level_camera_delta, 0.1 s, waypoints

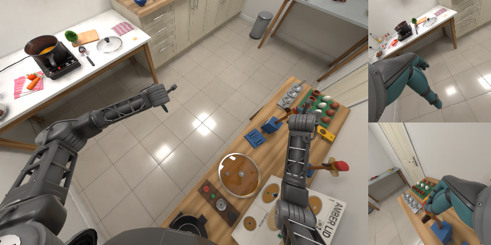R 606 568 320, 19 64 74, 97 0 -25, 0, tips 17 35 123, 18 50 122, 7 44 66, -10 42 59. L -139 596 362, 14 99 1, 75 -10 -65, 96, tips 15 12 123, 21 -106 124, 4 -106 125, -13 -107 122. Base. Camera 853, 0 92 40, 100 0 0

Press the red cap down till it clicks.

R498500500498500501524t498480501i498528504m500498504r500499505 L499499499 B500500500
